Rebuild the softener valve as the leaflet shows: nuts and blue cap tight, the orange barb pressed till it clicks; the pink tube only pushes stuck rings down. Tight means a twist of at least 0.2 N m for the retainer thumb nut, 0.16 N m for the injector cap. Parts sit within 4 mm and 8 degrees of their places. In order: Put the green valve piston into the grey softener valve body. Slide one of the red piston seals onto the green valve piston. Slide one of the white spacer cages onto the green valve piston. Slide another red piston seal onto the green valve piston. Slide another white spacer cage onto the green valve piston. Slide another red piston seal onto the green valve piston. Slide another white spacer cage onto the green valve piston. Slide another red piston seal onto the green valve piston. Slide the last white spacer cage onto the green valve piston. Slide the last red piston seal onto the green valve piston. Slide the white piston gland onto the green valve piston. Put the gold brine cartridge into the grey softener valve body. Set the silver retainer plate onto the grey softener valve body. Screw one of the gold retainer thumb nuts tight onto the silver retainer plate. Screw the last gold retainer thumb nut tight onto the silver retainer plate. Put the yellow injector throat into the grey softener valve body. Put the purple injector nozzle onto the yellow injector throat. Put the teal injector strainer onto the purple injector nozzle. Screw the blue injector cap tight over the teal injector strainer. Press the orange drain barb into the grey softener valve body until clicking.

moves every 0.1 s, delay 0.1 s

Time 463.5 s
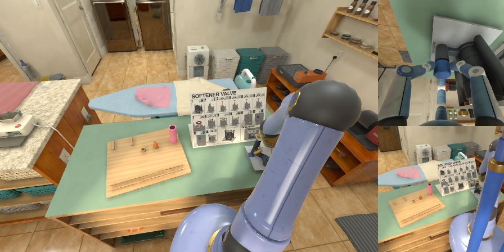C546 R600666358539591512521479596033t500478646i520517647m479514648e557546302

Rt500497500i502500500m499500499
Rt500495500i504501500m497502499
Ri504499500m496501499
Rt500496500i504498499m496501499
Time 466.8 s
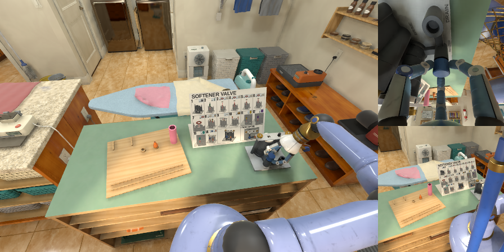C546 R600667358459591503449479417034t500475647i522513647m480512647e615597277

Rm504498500
Rt500503499i496498499m503498499
Rt500508497i490494496m509495496
Rt500510496i487492494m511494494
R500500500500512500500
R500499499500531500500i488493495
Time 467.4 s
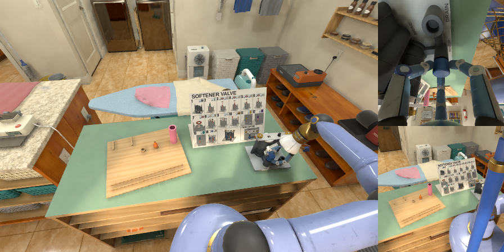C546 R600667358459591503447479418030t500476646i521513646m482511646e615597277

R499499498500544500500e498481465
R499499497500547500500t500509497i486492494m511492494
R498499497501547501500t500511496i485492493m512492493
R498499497501546501500t500513495i483491492m514491492
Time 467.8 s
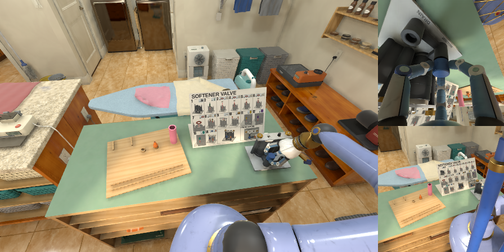C546 R600667358472591529406480473030t500476646i521511646m482510646e612585263

R497500497500547501500
R497500498499547501500i484492493
R496501497499547501500t500513495i485492493
R496502497499548501500
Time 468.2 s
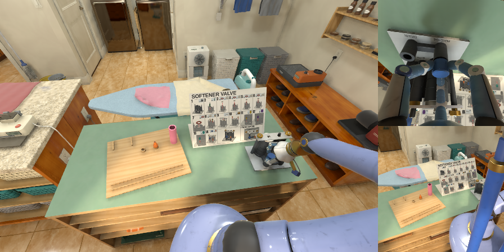C546 R600667359494591540407480532029t500476646i520512646m481510646e603568264

R495502497499546501500
R496502497499545500500i488490494m518492491e431465555
R497501498498545500500e437479550
R497500499499545500500
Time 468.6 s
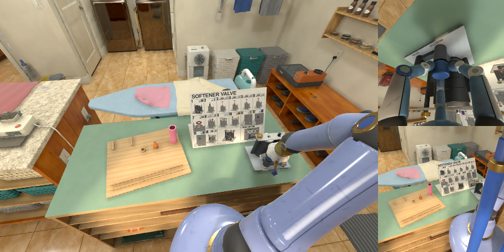C546 R600667358522591534454479587029t500478646i518513645m479511646e570546290

R498500499499547499500
R498500500498547499500e478505527
R498500499498539499500t500509496i488487493m517489491
R499500499499521499500m518488490
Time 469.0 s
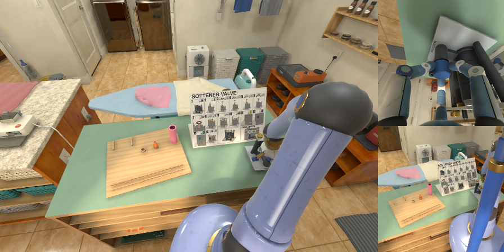C546 R600667358537592516510479597030t500479645i519514646m481512646e559546300

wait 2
Rt500508497i489490495m514491493
Rt500503499i496496498m506496498
Rt500499500i500501500m499500500
Rt500499500i501500500m499500500
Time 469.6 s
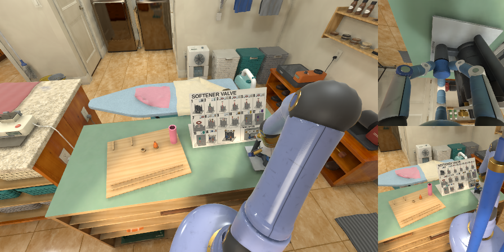C546 R600667358539591512521479595031t500478646i520514646m480513646e558547302

R499501498t500498500i501500500m499500500
Rt500497500i502500500m499500499
Rt500497500i503500500m498500499
hold
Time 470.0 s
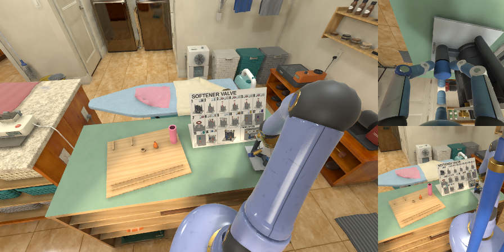C546 R600667358539591511521479596036t500475646i522516646m478514647e558547303

R500500500500498500500
R500499500500482500500
R501499499500464500500i499500500
R501500498501455501500m501500500
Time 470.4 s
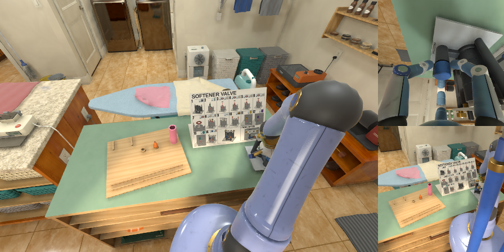C546 R600667358537591518503480598039t500474646i524516646m476514646e559545299

R500501499501454501500
R501500499501455501500
R501500500501456501500m502500500
R502499501502455501500
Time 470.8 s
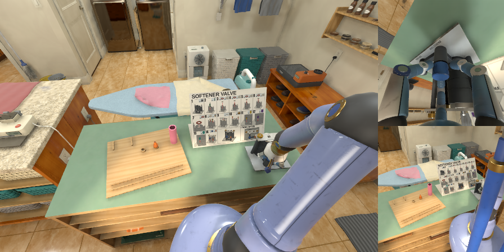C546 R600667358521592534448481583039t500474646i523516646m475514646e571546289

R502498502502454501500m503500500
R503496502502453501500m501500500
R503497502502452501500
R503499503502452501500
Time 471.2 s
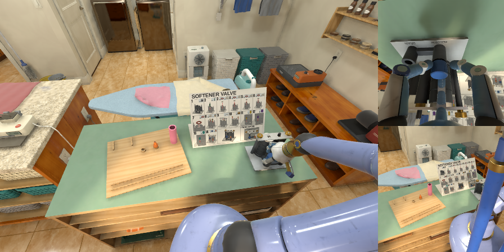C546 R600667358491592539405480524039t500472646i523516646m478515646e605570263

R502500503501453501500
R501500502500453500500t500502499
R501501502500454500500
R501501503500453500500
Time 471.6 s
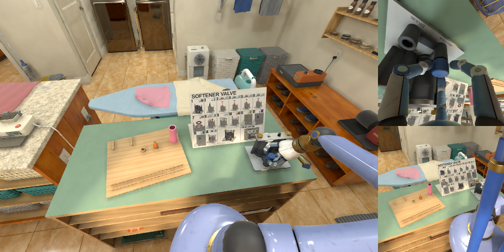C546 R600667358470591527408480465038t500473646i523516646m477515646e613587264

R500501503500453500500e504525536
R499500502500466500500t500500501
R499500501t500498501i501499500m498500500
hold
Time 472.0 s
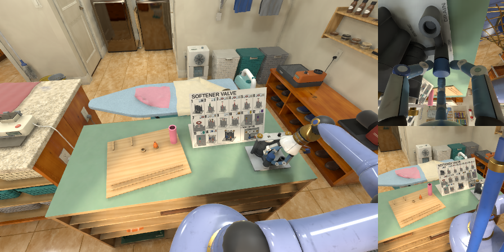C546 R600667358459591505446480418038t500475645i523516646m477515646e615597276

Rt500497501i502499500
hold
R501500500499499499500m499500500
R502499499
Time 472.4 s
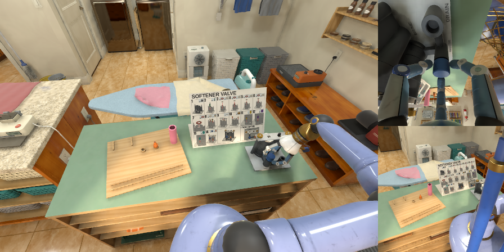C546 R600667358459591503448480417041t500472647i525515646m476515647e615597277

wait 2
R500500500
hold
Rt500501500i500499500m501499500
Rt500505500i496497500m504498500
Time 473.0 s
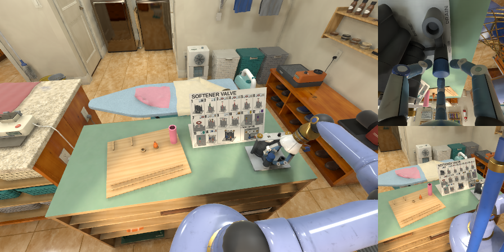C546 R601667358460591502449479417042t500471647i525515646m475514647e615597277

hold
Rt500505500i496498500m504498500
Rt500505500i496498500m504497500
Rt500501500i499500500m501499500
Rt500506497i493496497m507496497
Rt500511495i487492494m513493494
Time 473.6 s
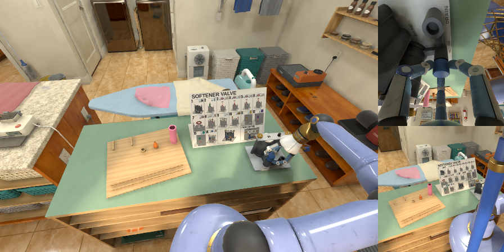C546 R600667358460591502449479417031t500477646i521512646m479512647e615597277

Rt500514493i483490491m517490491
R500499499500514500500t500513494m516491492
R500499498500533500500e501489472
R499499497500544500500t500512495
R498499497500546501500
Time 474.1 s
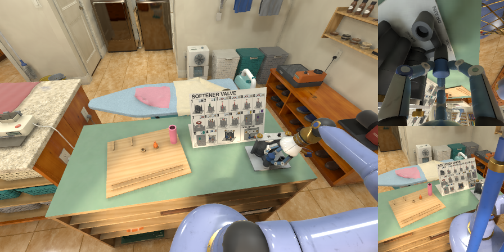C546 R600667358464592517420480443030t500477646i520512646m480512646e615592268

R498499497500547501500
R497499497500547501500
R497499497500548501500
R496500497500547501500e465445510
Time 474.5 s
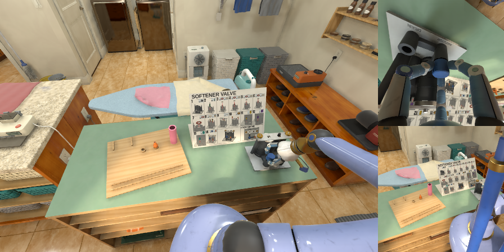C546 R600667358484592537402480508030t500477646i520511646m480512646e607574262

R496501497499547501500e454441528
R495502497499547501500i486492494e441442545
R495502497499546500500e432450555
R496501498499546500500
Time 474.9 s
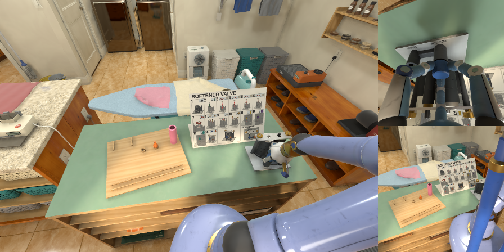C546 R600667358511592539429479568030t500478646i518512645m478512646e584551279

R497500499499547500500i489489494
R497500499499547500500m518490491
R498500500499548500500e466500532
R499500500498548499500
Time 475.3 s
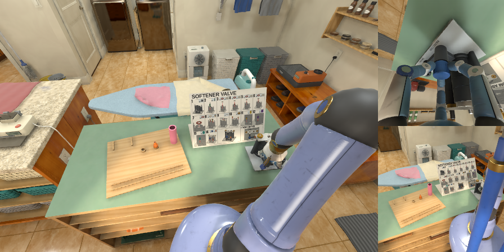C546 R600667358530592527480478596030t500479645i519513646m478513646e565545294

R499500500498536499500
R499500499499517499500t500509496i486487492
hold
hold
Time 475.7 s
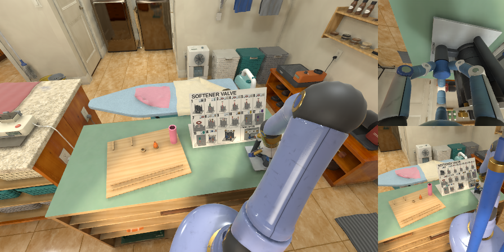C546 R600667358538592512520479596030t500479645i520513646m479513646e559547302

Rt500507497i490491495m512492494
Rt500502499i497498499m504498499
Rt500499500i501500500m499500500
Ri501500500m499500500
Rt500498500i501500500m498500500
Rt500497500i502500500
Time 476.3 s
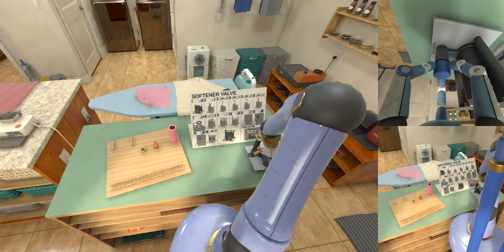C546 R600667358538592512520479596034t500478645i522515646m477515647e559547302

Rt500497500m498500499
Ri502500499
hold
Ri501500500
